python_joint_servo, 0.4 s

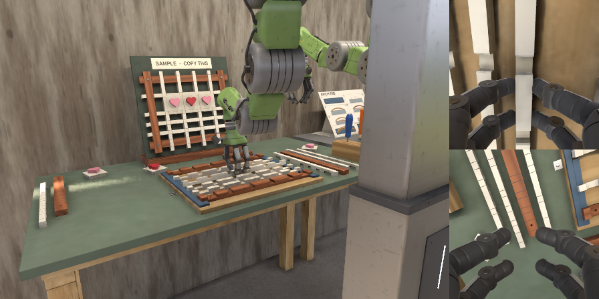R joints 15 10 82 23 118 151 29, 555 -325 1104, 0 0 -100, 29 96 0, 23, tips 18 -20 146, 18 19 147, -18 19 147, -18 -19 147. L joints -19 4 33 64 132 136 -32, 472 47 881, -13 -2 -99, 99 -1 -13, 10, tips 18 13 146, 18 -14 146, -18 -13 146, -18 13 146. Torso joints 807. Base. Camera -398 591 1210, 85 -48 -24, -50 -87 -3
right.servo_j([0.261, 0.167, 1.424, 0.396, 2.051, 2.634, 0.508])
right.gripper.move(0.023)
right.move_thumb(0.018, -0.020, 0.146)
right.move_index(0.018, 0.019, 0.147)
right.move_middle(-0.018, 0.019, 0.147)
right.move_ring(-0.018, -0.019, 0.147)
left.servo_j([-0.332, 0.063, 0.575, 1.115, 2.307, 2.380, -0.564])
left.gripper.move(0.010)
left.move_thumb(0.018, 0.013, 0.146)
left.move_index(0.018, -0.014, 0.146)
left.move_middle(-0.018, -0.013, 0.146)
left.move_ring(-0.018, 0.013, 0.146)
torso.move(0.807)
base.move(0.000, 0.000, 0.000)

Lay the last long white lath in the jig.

right.servo_j([0.261, 0.171, 1.421, 0.395, 2.052, 2.633, 0.509])
right.move_thumb(0.018, -0.020, 0.147)
left.servo_j([-0.341, 0.080, 0.561, 1.097, 2.295, 2.367, -0.548])
left.gripper.move(0.000)
left.move_thumb(0.018, -0.001, 0.140)
left.move_index(0.018, 0.006, 0.137)
left.move_middle(-0.018, 0.006, 0.137)
left.move_ring(-0.018, -0.006, 0.137)
